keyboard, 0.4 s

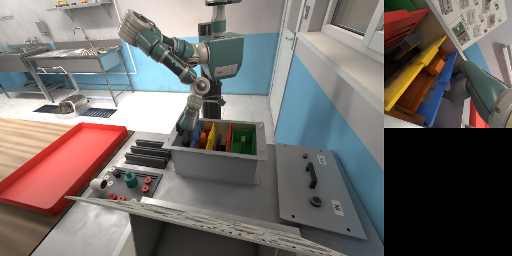R -59 469 574, -28 96 6, -24 -1 -97, 25, tips 15 26 124, 24 66 125, 6 65 125, -10 43 56, -22 42 51. Base. Camera 587, -5 58 81, 100 9 0

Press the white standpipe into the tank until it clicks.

> a1 f5 x16 thumb 2 19 -8 index -2 -10 -4 middle -1 -9 -4 ring 0 0 1
